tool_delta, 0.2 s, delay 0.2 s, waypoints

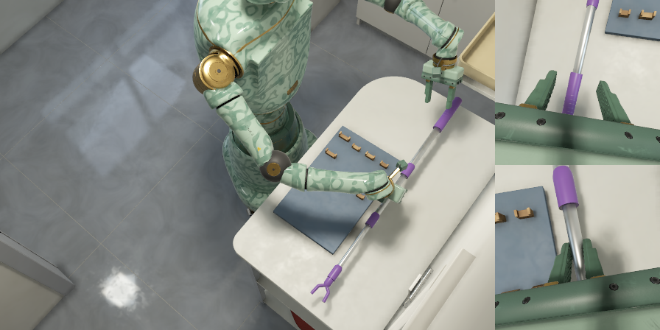R 311 1602 665, 40 87 29, 78 -15 -61, 18. L 459 1484 909, -2 86 -51, -75 33 57, 60. Base. Camera 2503, -9 90 43, 100 9 0

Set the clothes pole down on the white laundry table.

R494496529501500502482 L492494475493502499501 B500500500
